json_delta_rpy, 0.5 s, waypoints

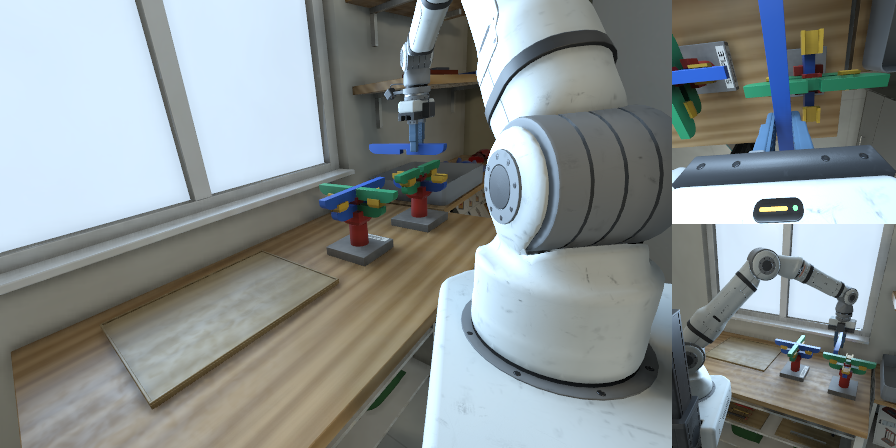R 260 -589 247, 1 0 -100, -38 -92 -1, 19. Base. Camera 150 319 371, 36 -87 -35, -93 -35 -11

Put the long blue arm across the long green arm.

{"arm": {"position": {"x": -33.9, "y": -43.6, "z": -34.7}, "rotation": {"roll": -0.3, "pitch": 0.1, "yaw": -0.1}, "grip": 0.00}}
